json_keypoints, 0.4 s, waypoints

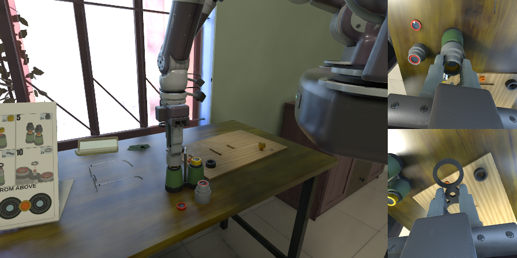R 528 -130 159, -1 0 -100, 70 -72 0, 22. L 441 6 135, -1 0 -100, 81 -58 -1, 29. Base. Camera 133 481 382, 44 -84 -33, -88 -47 3
{"right": {"points": [529.0, -129.4, 278.6, 513.3, -114.5, 158.7, 542.9, -145.0, 158.6]}, "left": {"points": [441.8, 6.2, 255.3, 460.7, -7.8, 135.1, 421.3, 20.5, 135.4]}, "base": [0.0, 0.0, 0.000]}

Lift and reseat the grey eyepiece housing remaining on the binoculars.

{"right": {"points": [529.1, -129.1, 278.7, 521.2, -122.4, 158.7, 535.1, -136.8, 158.7]}, "left": {"points": [442.1, 6.2, 239.7, 466.0, -11.5, 119.5, 416.1, 24.4, 120.0]}, "base": [0.0, -0.1, 0.000]}
